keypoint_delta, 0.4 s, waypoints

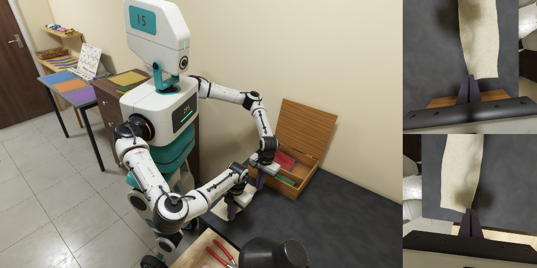R 123 834 582, -1 100 0, 74 1 -67, 2. L 275 835 746, -1 100 1, -74 -1 67, 2. Base. Camera 883, 0 58 82, 100 0 0

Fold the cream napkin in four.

R513518486505500497498500503 L513518486504499497498499503 B500500500
